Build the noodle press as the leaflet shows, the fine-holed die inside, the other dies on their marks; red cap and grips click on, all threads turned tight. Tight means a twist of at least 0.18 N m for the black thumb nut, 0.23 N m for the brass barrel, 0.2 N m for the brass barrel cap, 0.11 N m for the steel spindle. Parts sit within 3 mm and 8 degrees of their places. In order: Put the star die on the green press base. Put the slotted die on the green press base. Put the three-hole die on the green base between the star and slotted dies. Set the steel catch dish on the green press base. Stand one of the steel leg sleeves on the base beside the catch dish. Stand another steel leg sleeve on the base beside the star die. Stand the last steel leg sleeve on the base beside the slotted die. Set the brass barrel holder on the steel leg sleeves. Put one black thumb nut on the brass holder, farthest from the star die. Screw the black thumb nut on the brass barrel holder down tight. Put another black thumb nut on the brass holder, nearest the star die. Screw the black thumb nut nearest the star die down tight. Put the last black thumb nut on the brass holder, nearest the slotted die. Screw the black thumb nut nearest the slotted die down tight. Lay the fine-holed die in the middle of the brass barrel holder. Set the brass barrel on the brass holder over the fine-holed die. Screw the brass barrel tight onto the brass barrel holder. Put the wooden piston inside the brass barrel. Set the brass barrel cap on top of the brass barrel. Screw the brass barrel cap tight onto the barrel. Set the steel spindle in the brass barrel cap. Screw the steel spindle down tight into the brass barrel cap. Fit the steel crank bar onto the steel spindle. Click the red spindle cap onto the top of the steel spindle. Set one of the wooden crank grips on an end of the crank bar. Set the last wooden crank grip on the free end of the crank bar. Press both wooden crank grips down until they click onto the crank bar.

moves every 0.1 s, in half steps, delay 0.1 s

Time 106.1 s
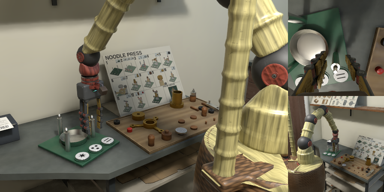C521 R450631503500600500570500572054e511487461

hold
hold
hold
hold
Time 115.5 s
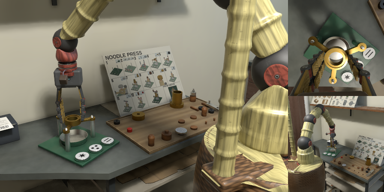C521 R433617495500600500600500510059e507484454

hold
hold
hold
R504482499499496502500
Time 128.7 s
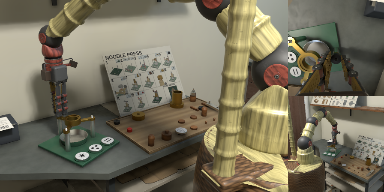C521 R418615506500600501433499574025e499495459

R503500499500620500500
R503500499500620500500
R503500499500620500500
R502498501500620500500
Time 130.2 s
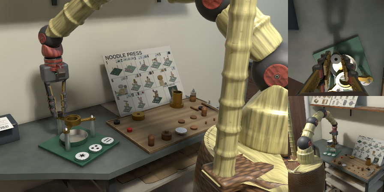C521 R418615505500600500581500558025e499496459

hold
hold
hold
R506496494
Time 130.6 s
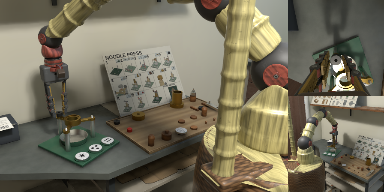C521 R418616506500600500581500558033e499496459

R519500477
R532502462
R528500474
R515496499
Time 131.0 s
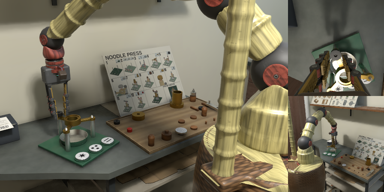C521 R421617502500600500581500558033e500493457

R493496527
R477498543
R470498551
R472498545
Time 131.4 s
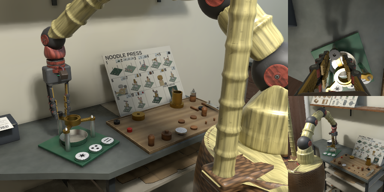C521 R420616505500600500581500558033e500495459

R478496520
R491496490
R512494458
R535494442
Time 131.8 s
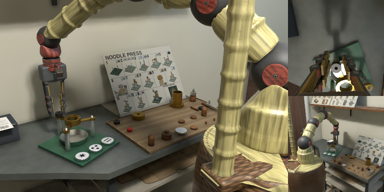C521 R415617509500600499581500558033e497500461

R542494451
R534494469
R521496495
R511498512
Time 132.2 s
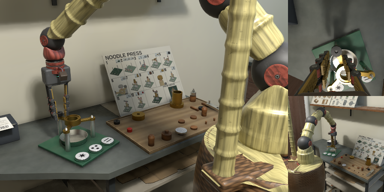C521 R421616500500600500581500558033e501492457

R493498527
R478496539
R473496548
R472496545
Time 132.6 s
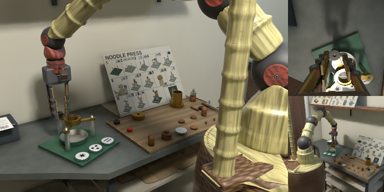C521 R420617504500600499581500558034e500495459

R478496520
R489496490
R512494458
R535494442
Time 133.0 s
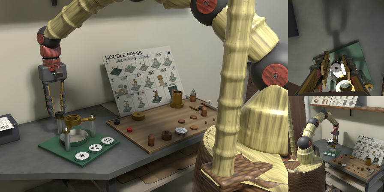C521 R415617509500600499581500558033e497500461

R542494451
R535494467
R523496495
R511498512
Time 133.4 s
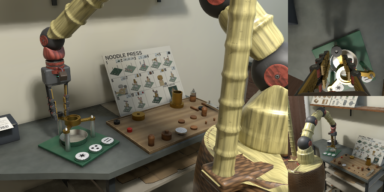C521 R421616500500600500581500558033e501492457

R492498529
R478496539
R473496548
R472496545
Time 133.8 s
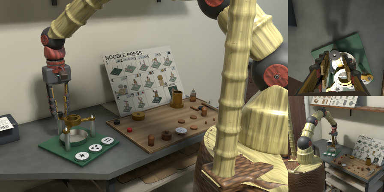C521 R420617505500600500581500558033e500495459

R478496520
R489496490
R512494458
R535494442
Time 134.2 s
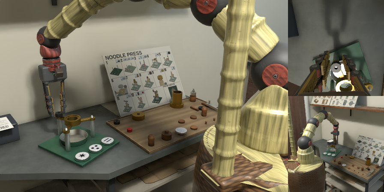C521 R415617509500600499581500558033e497500461

R543494449
R535494467
R523496495
R510500514
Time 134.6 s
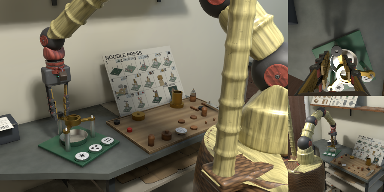C521 R421616500500600500581500558033e501492456

R492498529
R478496539
R473496548
R472496545
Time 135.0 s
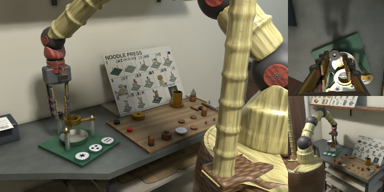C521 R420617505500600499581500558033e500495459

R478496520
R489496490
R512494458
R535492442
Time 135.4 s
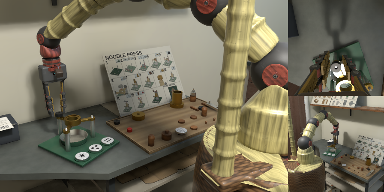C521 R415617509500600499581500558033e497500461

R543494449
R535494467
R523496495
R510500514
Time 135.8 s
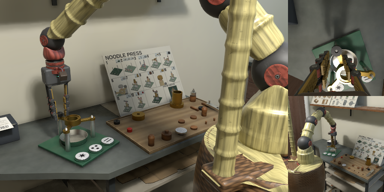C521 R421616500500600500581500558033e501492456

R492498529
R478496539
R473496548
R472496545
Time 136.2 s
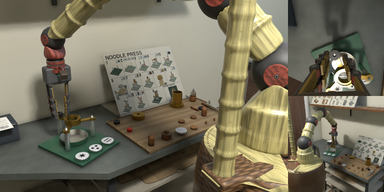C521 R420617505500600500581500558034e500495459

R478496520
R489496490
R513494456
R535492442
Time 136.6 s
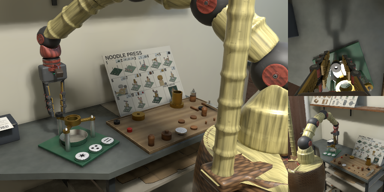C521 R415617509500600499581500558033e497500461

R543494449
R534494469
R523498495
R510500514
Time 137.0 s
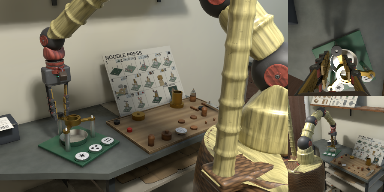C521 R421616501500600500581500558033e501492456

R492498529
R478496539
R473496548
R472494545
